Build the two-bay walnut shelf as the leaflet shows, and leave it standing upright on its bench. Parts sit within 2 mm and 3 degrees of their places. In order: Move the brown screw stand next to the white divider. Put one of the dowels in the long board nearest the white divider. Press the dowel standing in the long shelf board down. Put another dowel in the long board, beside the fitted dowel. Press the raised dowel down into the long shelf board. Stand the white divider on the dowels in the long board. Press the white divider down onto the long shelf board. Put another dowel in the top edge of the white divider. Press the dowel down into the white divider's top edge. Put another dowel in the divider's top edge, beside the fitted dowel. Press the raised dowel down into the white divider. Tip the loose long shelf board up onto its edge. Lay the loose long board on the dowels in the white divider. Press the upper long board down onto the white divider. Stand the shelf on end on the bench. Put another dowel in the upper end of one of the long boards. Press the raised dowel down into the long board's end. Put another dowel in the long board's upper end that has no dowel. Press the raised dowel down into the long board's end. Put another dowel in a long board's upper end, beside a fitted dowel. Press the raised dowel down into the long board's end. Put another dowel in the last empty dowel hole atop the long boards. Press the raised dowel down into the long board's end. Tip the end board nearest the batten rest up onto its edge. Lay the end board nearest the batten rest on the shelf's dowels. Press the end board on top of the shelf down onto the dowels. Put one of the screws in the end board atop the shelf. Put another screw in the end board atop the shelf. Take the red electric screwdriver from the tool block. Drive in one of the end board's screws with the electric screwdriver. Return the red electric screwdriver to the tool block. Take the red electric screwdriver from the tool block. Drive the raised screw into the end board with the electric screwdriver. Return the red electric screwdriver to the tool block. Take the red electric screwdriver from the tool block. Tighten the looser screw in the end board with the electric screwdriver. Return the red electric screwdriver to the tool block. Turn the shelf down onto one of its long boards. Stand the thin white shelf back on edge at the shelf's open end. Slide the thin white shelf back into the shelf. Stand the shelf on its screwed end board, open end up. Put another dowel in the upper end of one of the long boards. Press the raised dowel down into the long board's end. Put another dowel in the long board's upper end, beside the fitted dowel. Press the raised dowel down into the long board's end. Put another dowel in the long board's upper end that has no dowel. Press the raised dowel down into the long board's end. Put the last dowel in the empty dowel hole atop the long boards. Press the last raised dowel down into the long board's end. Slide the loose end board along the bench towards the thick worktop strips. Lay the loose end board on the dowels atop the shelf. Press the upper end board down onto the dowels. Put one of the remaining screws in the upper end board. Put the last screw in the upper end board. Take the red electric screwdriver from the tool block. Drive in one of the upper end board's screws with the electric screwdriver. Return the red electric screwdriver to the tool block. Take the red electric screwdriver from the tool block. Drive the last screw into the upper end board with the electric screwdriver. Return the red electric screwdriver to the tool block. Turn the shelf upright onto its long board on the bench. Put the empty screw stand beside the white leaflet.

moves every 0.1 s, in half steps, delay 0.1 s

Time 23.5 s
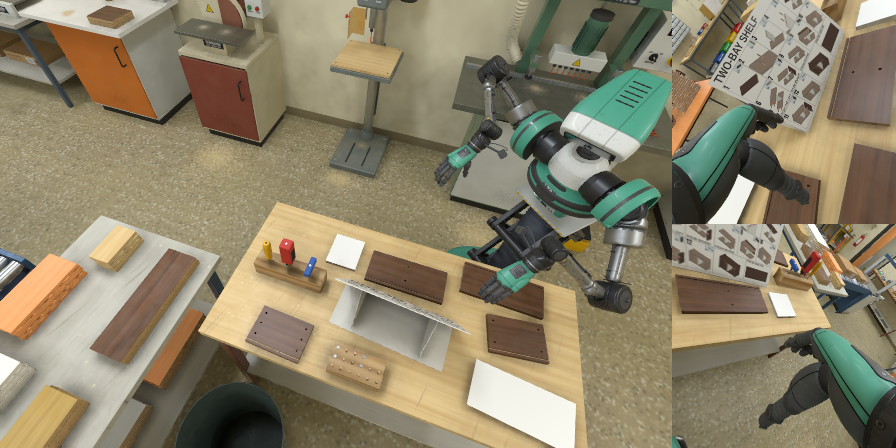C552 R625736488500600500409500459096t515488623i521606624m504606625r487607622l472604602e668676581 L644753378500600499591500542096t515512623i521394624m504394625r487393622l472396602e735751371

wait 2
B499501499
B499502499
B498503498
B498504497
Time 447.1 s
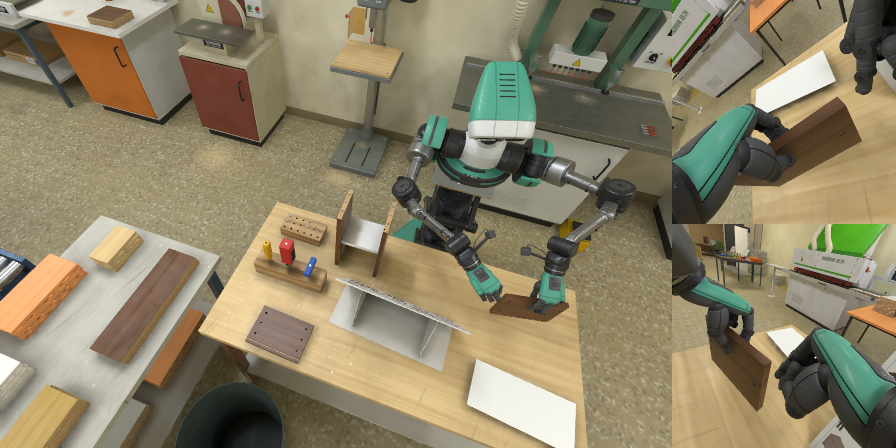C552 R643754373555583490526471408000t521544580i517547624m506544574r490540566l478539560e580745476 L676760368501600499516500599009t515465624i524441625m506441625r490457556l478458551e748709444

R500444500 L500456502
R500416502 L500446500
R500402502e510440489 L502454502
R502392502e516432488 L500472502
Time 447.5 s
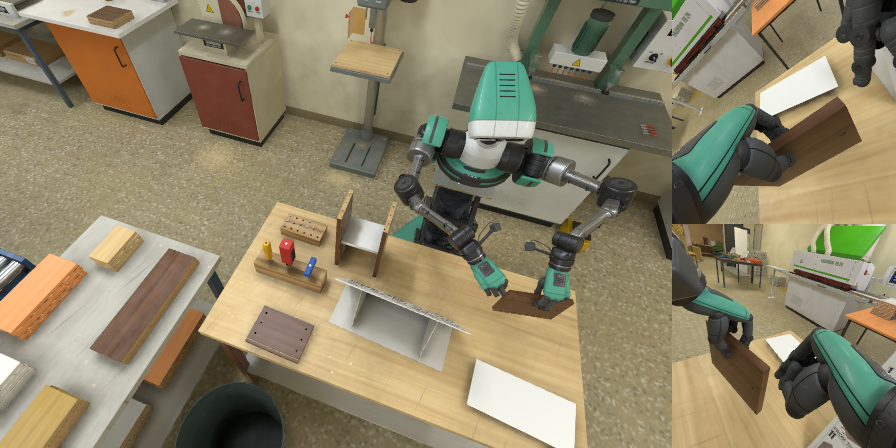C552 R643738373555583490526471408000t521544580i517547624m506544574r490540566l478539560e582736474 L676752368501600499516500599009t515465624i524441625m506441625r490457556l478458551e748707445

R500396502e519434490 L500488502
R500416502
R500438500 Li494528485
R500466500
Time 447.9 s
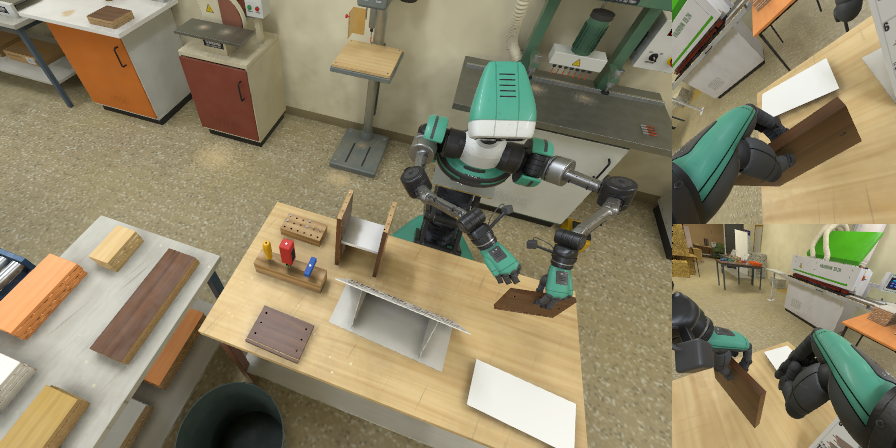C552 R643720373555583490526471408000t521544580i517547624m506544574r490540566l478539560e586725472 L676751368501600499516500599009t515465624i524441625m506441625r490457556l478458551e747707445

hold
R500498502
hold
hold
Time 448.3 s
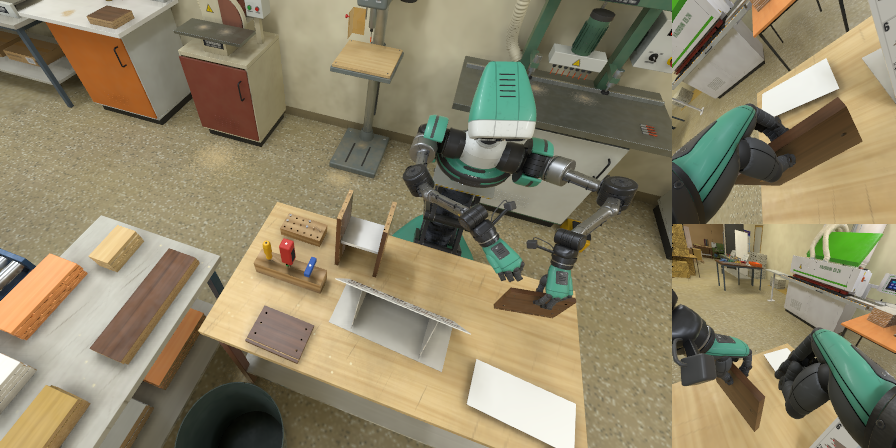C552 R643719373555583490526471408000t521544580i517547624m506544574r490540566l478539560e586724472 L676751368501600499516500599009t515465624i525441625m506441625r490457556l478458551e747707445

B497495500
B493486500
B488475500
B483467500
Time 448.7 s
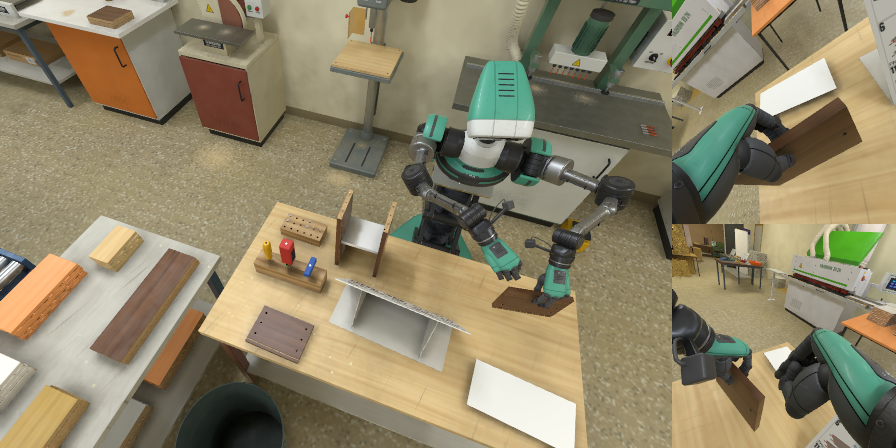C552 R640719377555583490526472408000t521544580i517547624m506544574r490540566l478539560e582724477 L673751371501600500516500599009t515465624i525441625m506441625r490457556l478458551e743707449

B479459500
B477454499
L500496502 B475451500
B475450500
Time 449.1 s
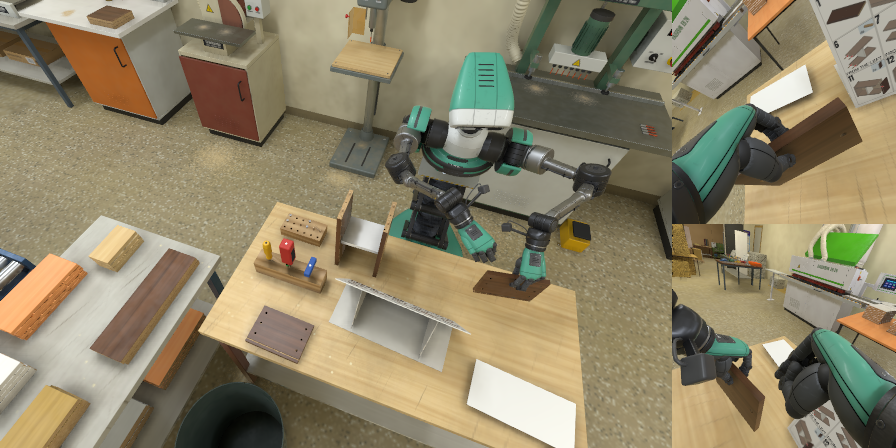C552 R624719393555583490526471408000t521544580i517547624m506544574r490540566l478539560e567724492 L657751388501600499516500599009t515465624i525441625m506441625r490457556l478458551e729707465

B475451500
B477454499
B479460499
Lt509452468i494529485 B483467500
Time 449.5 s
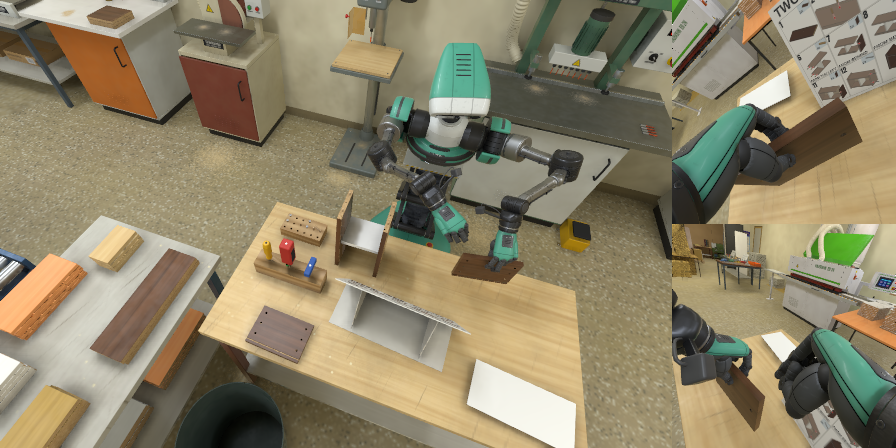C552 R609718410555583489526471408000t521544580i517547624m506544574r490540566l478539560e552724508 L642750404501600499516501599009t515465624i525441625m506441625r490457556l478458551e713707480

B488476500
B494486500
hold
hold
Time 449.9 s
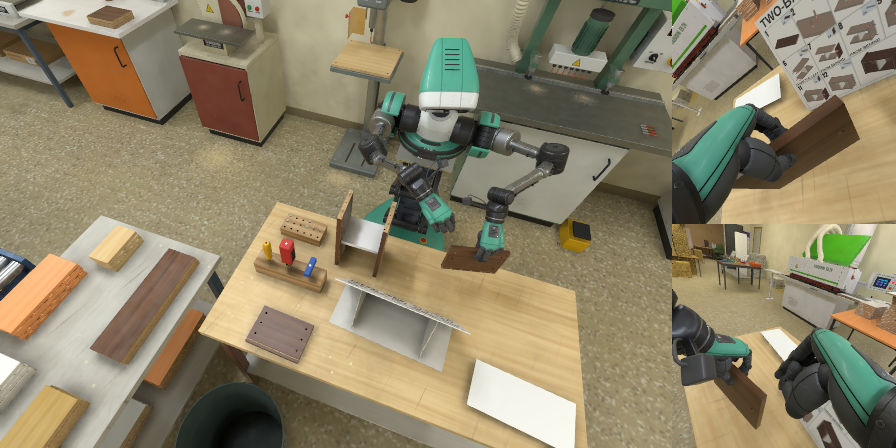C552 R603719415555583489526471408000t521544580i517547624m506544574r490540566l478539560e547724513 L636750409501600499516501599009t516466624i523441626m506442625r490457556l478458551e708707486

hold
hold
hold
hold
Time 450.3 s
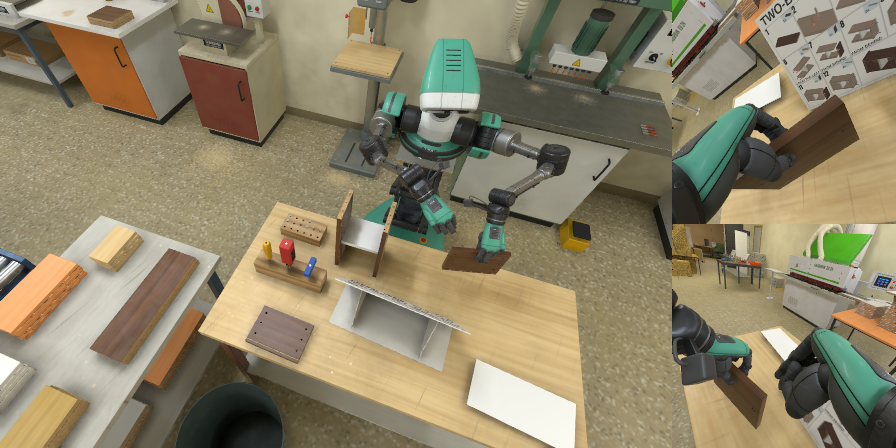C552 R604719415555583490526471408000t521544580i517547624m506544574r490540566l478539560e547724513 L637750409501600499516500599009t516465624i523441626m506442625r490457556l478458551e708707486

hold
hold
hold
hold
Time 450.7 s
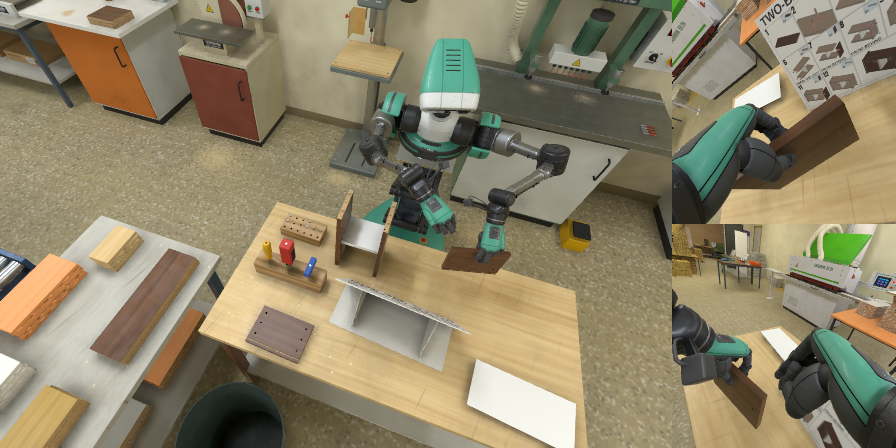C552 R604719414555583490526471408000t521544580i517547624m506544574r490540566l478539560e547724513 L637751408501600499516500599009t516465624i523441626m506442625r490457556l478458551e708707486

R479494523500502498500 L504488515506492499500
R456488543502504498500 L508478529514484500500
R432478560503506496500 L510468544518478500500
R418466568503506496500 L511464552522474499500
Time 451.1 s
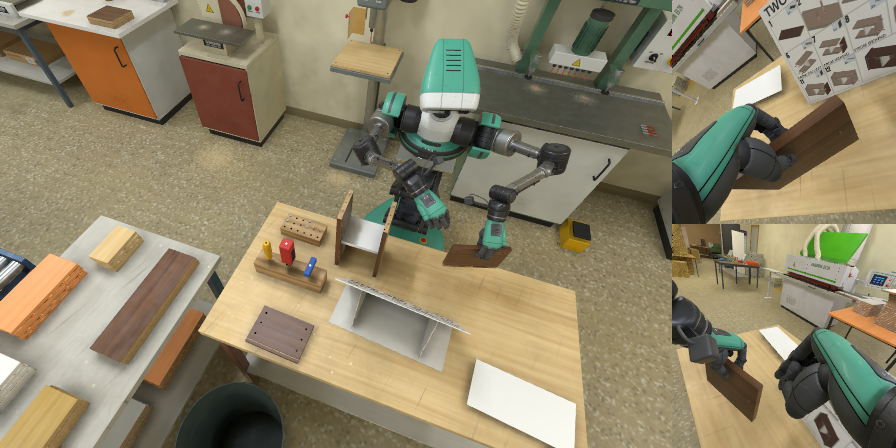C552 R596716421556582489523472407000t521544580i517547624m506544574r490540566l478539560e536727517 L639747414500600508506492600009t516465624i523441626m506442625r490457556l478458551e708705486

R411456563504506497500 L515462554526472499500
R409446550504506497500e445482537 L517462555526472499500
R408438536504506497500 L517462553526472501500t507452468i495530483
R406434528504506497500 L515462554526472503500
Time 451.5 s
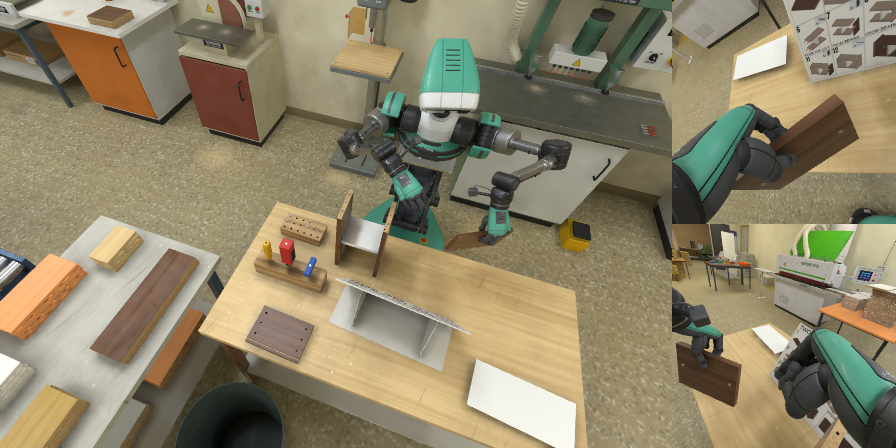C552 R577706432557581487517473405000t521544580i517547624m506544574r490540566l478539560e524725525 L642740426496597525486475596009t516465624i523441626m506442625r490457556l478458551e708702488

R402436523504506497500 L513462556526470505500
R398446525504506497500 L510462558526470505500
R395466530504506497500 L510462560525470507500e508484513
R392484536503506496500 L508464560525470507500
